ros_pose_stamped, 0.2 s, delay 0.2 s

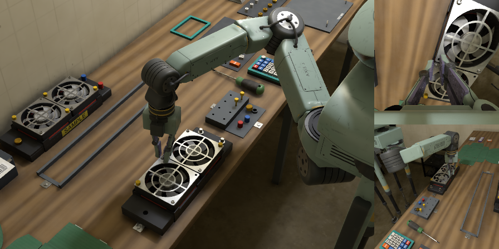R 607 122 80, 0 0 -100, -93 -36 -1, 13. Base. Camera 20 813 1025, 43 -59 -68, -80 -60 1
pose: {position: {x: 0.6073, y: 0.1218, z: 0.0804}, orientation: {x: -0.824, y: 0.566, z: -0.001, w: 0.003}}
gripper: {position: 0.0133}
base: {forward: 0.0000, left: 0.0000, turn_left: 0.000}

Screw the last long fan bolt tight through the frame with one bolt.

pose: {position: {x: 0.6110, y: 0.1253, z: 0.0804}, orientation: {x: -0.989, y: 0.150, z: -0.003, w: 0.000}}
base: {forward: 0.0000, left: -0.0001, turn_left: 0.000}
